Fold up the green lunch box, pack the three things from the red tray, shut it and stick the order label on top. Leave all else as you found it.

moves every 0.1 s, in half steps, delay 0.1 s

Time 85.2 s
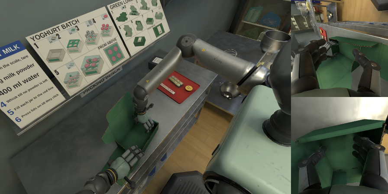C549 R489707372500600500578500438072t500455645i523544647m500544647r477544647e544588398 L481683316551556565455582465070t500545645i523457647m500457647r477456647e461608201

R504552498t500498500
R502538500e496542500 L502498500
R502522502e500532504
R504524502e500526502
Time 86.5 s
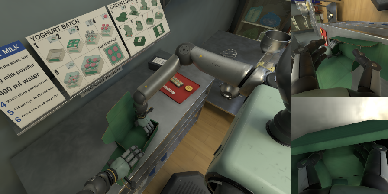C549 R489715372501600499578499438076t500453645i523547646m500547646r477547646e542597398 L481682315551556565455582465071t500545645i523456647m500457647r477456647e461607202

Rt500497501
Rr500498502
Ri500498502 L504506502498498498500
R506528500t500496500i500498501m500498501 L516536497494486492500
R506532500m500498501 L528570492491472489500
L524582492491472489500
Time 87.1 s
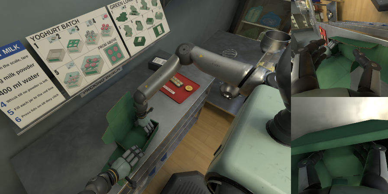C549 R489715372501600499578499438076t500453645i523546647m500546647r477546647e542597398 L483688315549556567460583460071t500545645i523456647m500457647r477456647e461610201

Rm500498501 L510576497493480490500
R504532502i500499501r500499501 L490552507496488494500
L471524514
L463506520
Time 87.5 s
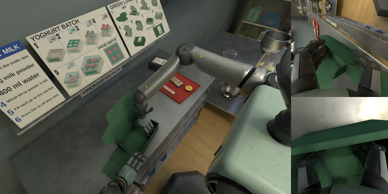C549 R489715372501600499578499438076t500452645i523546647m500546647r477546647e542597398 L484701315543556571471583452071t500545645i523456647m500457647r477456647e460614204

Rt500496501 L464500526
L466496536
L471496546t500501500
Rm500498500r500499500 L479496553e479502543
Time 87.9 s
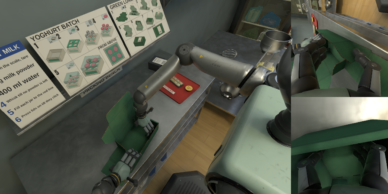C549 R489715372501600499578499438076t500452645i523546647m500546647r477546647e542597398 L476702321543556571471583452071t500546645i523456647m500457647r477456647e457616211

L490498561
Ri500500501 L504498564
L518498561
L529500552
